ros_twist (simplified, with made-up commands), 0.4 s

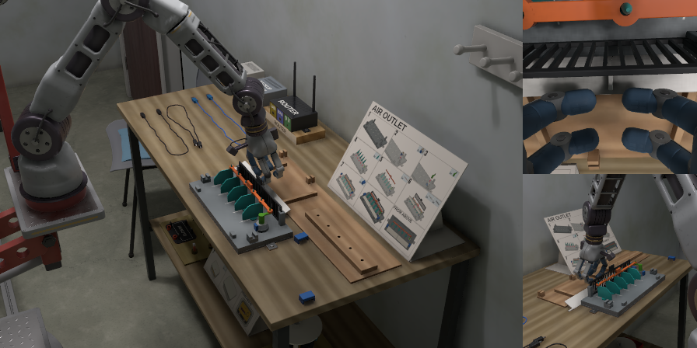R 838 -217 44, 20 -1 -98, 1 100 -1, 19, tips 18 -18 131, 18 17 131, -18 17 131, -18 -17 131. Base. Camera 175 -1574 980, 37 77 -52, 90 -44 -1

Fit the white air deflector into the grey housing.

twist: {linear: {x: 0.006, y: 0.003, z: -0.041}, angular: {x: 0.00, y: 0.00, z: 0.00}}
gripper: {position: 0.019}
thumb: {thumb_x: 0.000, thumb_y: 0.000, thumb_z: 0.000}
index: {index_x: 0.000, index_y: 0.000, index_z: 0.000}
middle: {middle_x: 0.000, middle_y: 0.000, middle_z: 0.000}
ring: {ring_x: 0.000, ring_y: 0.000, ring_z: 0.000}
cmd_vel: {linear: {x: 0.000, y: 0.000}, angular: {z: 0.000}}
